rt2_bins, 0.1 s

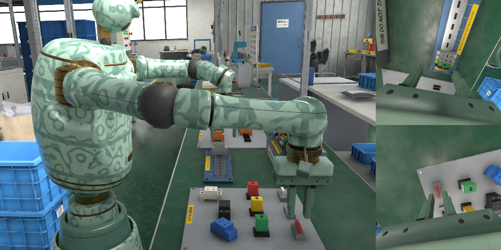R 632 -420 57, -1 0 -100, -100 1 1, 21. L 489 97 81, 1 0 -100, -100 1 -1, 70. Base. Camera 444 -1066 427, -7 96 -26, 100 7 -3

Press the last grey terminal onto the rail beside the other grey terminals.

0 128 128 128 128 128 128 206 134 146 128 128 128 128 93 128 128 128
